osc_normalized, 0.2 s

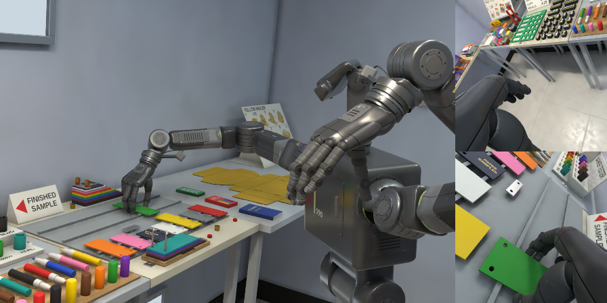R 476 -498 21, 0 1 -100, 74 68 1, 56, tips 15 10 124, 24 81 125, 6 81 126, -10 40 66, -21 39 60. L 381 493 355, 0 0 -100, -100 0 0, 96, tips 15 12 123, 21 -106 124, 4 -106 125, -13 -107 122, -28 -104 102. Base. Camera 788 1195 556, -32 -93 -19, -95 31 10

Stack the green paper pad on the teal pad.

[0.000, 0.000, 0.009, 0.000, 0.000, 0.000, 0.19, 0.008, 0.067, -0.006, -0.006, -0.027, 0.000, 0.000, -0.027, -0.006, 0.000, 0.000, -0.013, 0.001, -0.001, -0.011, 0.000, 0.000, 0.000, 0.000, 0.000, 0.000, -1.00, 0.000, 0.000, 0.000, 0.000, 0.000, 0.000, 0.000, 0.000, 0.000, 0.000, 0.000, 0.000, 0.000, 0.000, 0.000, 0.000, 0.000, 0.000]
